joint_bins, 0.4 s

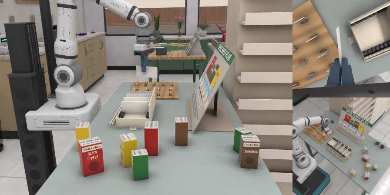R joints 7 0 119 1 60 17, 439 -45 156, 0 1 -100, -42 -91 -1, 2. Torso joints 399. Base. Camera 509 -1327 418, -5 95 -30, 100 4 -2

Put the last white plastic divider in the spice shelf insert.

166 126 141 129 116 34 0 128 128 128 128
